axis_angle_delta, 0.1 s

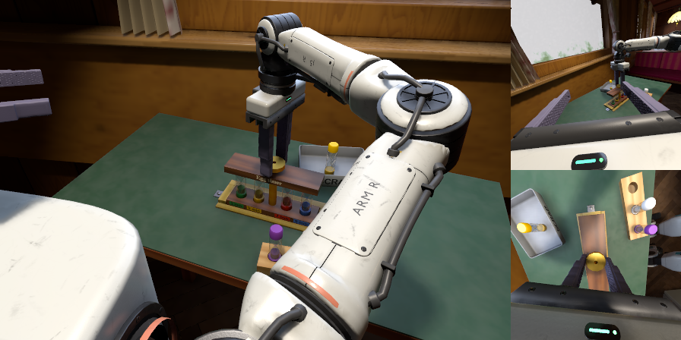R 552 -198 129, 0 0 -100, -91 42 0, 46. L 423 178 313, 65 -75 -13, -75 -66 2, 128. Base. Camera -40 -273 563, 78 15 -60, 19 -98 0

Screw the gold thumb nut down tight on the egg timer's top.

right position: 0.0 0.0 0.0; rotation: 0.00 0.00 -1.00 9.5; gripper: 5.6
left position: 0.0 0.0 0.0
base: 0.0 0.0 0.0
